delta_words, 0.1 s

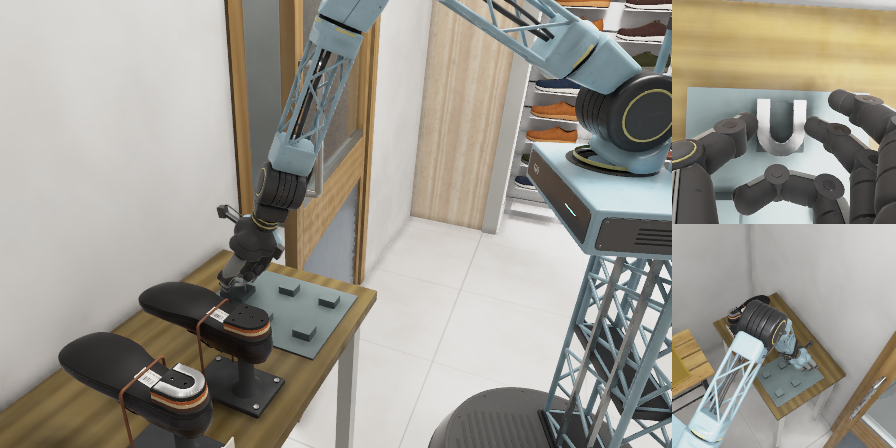R -207 601 923, -40 89 22, 43 -3 90, 45, tips 0 -38 176, 30 51 178, 0 30 179, -30 -25 119. Camera 648, 1 45 89, 100 -3 0

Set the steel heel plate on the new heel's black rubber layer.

R right 3 up 34 near 9 tipaway 0 close 15t500511498i500500500m500484495r500500500
